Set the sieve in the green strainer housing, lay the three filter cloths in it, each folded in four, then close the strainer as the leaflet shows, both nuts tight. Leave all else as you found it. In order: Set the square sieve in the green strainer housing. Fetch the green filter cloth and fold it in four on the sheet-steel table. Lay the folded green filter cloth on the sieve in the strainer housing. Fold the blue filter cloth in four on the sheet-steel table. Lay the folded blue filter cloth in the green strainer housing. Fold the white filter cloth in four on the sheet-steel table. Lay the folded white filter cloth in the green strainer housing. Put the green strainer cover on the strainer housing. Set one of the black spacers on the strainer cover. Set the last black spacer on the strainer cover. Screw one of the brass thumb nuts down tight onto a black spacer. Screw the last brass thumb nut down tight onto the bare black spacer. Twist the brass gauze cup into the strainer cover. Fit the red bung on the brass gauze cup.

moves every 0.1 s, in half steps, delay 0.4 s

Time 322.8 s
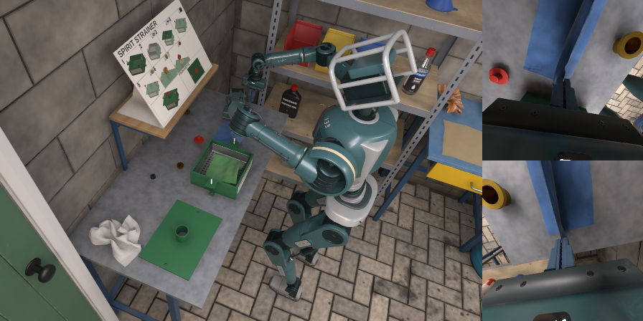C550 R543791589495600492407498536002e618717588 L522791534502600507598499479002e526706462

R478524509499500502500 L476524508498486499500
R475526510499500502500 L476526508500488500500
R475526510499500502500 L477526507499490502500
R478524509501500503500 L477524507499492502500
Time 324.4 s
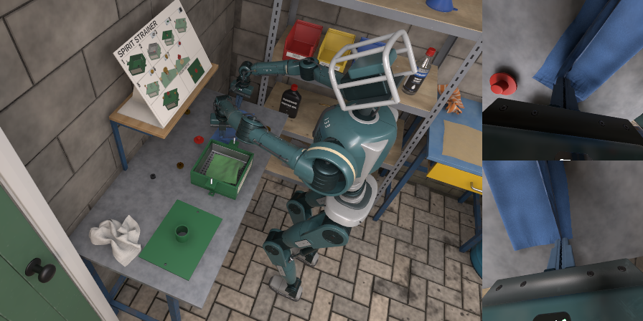C550 R528806594490599489407495536002e602729577 L508806539502600506600498501002e533724470

R496504498 L486504502503500504500
R498502499 L488502501503500504500
R500502500 L491502500
R500502500
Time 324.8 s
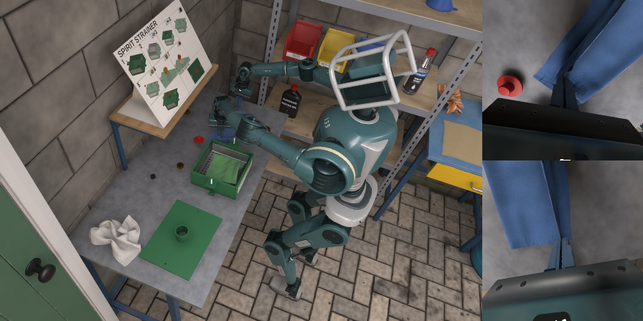C550 R528807594490599489407495536002e601730576 L505806540498600509600502502002e533724470

hold
hold
R499500502500500500528 L500500500499498502533
hold
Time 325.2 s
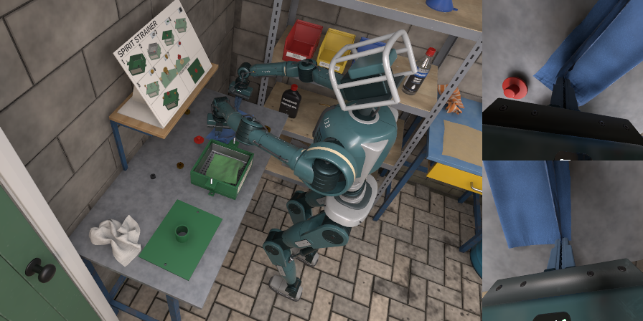C550 R527808593490599489407495536002e600730576 L503807540496599510600504501002e532725469

L498500499500500500500
hold
hold
L502500501
hold
